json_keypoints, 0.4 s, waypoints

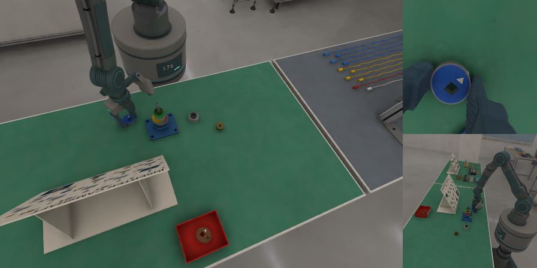R 314 -297 13, -3 10 -99, -21 97 10, 45. Base. Camera 828 -401 746, -33 34 -88, 62 78 7
{"arm": {"points": [317.4, -308.3, 132.6, 320.7, -328.2, 10.0, 307.2, -265.1, 16.5]}, "base": [0.0, 0.0, 0.000]}

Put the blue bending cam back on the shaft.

{"arm": {"points": [316.7, -308.7, 175.7, 319.1, -323.7, 53.5, 307.6, -270.1, 59.1]}, "base": [0.2, 0.0, 0.000]}
